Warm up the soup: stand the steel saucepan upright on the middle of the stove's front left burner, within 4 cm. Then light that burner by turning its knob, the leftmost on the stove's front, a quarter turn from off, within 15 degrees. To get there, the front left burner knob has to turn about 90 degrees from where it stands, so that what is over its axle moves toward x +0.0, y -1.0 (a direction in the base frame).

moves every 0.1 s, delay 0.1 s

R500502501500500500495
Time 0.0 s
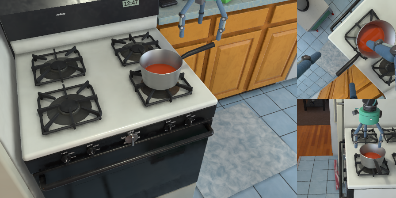C543 R546622463500600500407500463128e611494371

R500504500503503503500
R501508499507508507490
R503511498510512510500
R504512498511513511485
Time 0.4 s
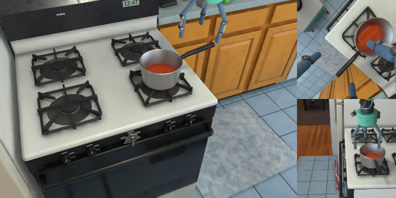C543 R547624462494600506405496469126e613493368

R503513498511513512500
R503512497511513512494
R503512498510513513500
R503512498510513513495
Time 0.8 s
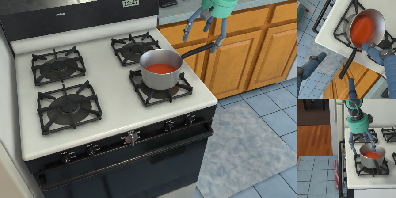C543 R548629461480595524402483486107e620490358

R504512498510513513500
R503513498510513513495
R503513499510512513500
R503513499509512513494
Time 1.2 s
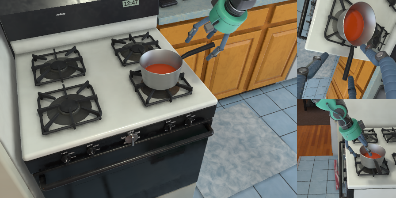C543 R550633460469586540406466501096e625489351

R503512498509512513500
R504511499508511512500
R504511499507509511494
R504512499508509512500
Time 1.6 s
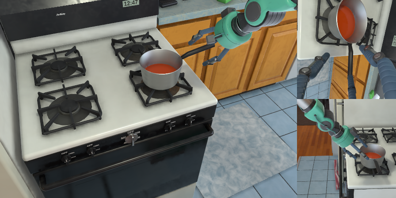C543 R551637459463575555414450511087e628491347

R504514498509510514494
R504516499509511515500
R504515499509511515494
R505515499509511515500
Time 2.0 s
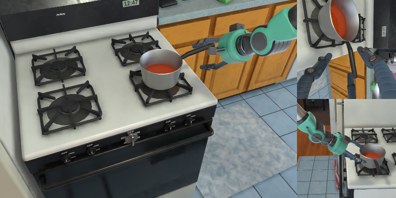C543 R553642458459560569428432516075e628497346

R504515500509510515493
R504516501510509516500
R503517502510509516500
R503517502511508516500
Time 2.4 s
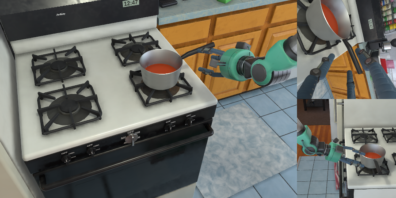C543 R555648457458541581447416515065e623505350

R502516504511507516500
R501515507512507516500
R500515509512506516497
R498512510513505515500
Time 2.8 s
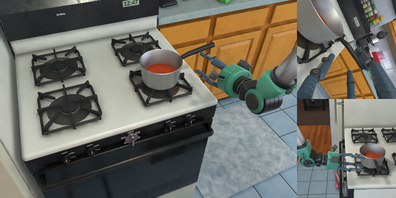C543 R555653459460519590469405506065e614518359

R497508511513504514500
R497505508509503509500
hold
hold
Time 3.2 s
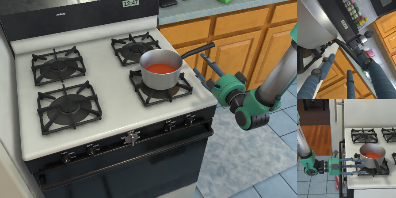C543 R555655462463500593485401494062e605534368

hold
hold
hold
hold
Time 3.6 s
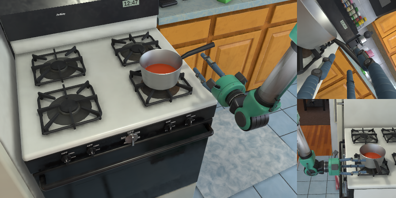C543 R555655462463500593485401494062e605534368

hold
R499503502
R499504503
Re514503481
R500502501
hold
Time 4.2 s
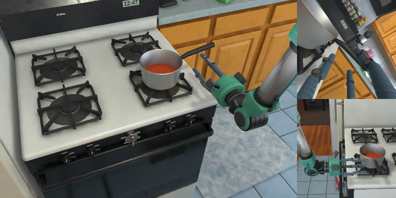C543 R554656463463500593485401494062e605535367

Re508498487
hold
hold
R496502510
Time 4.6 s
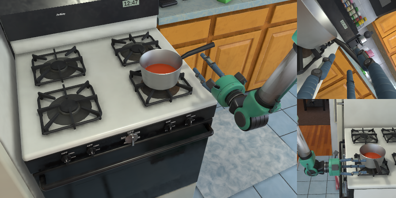C543 R555656462463499593485401494062e607536366

R493500519
R489499529
R486498533500499500496
R487499532
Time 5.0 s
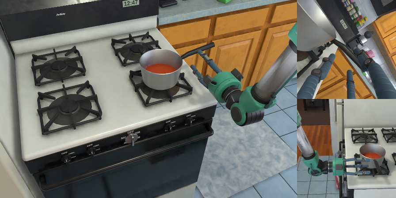C543 R552655469463499593485401493062e606537368

R489500529499500500490
R491500524
R492499519
R495502511
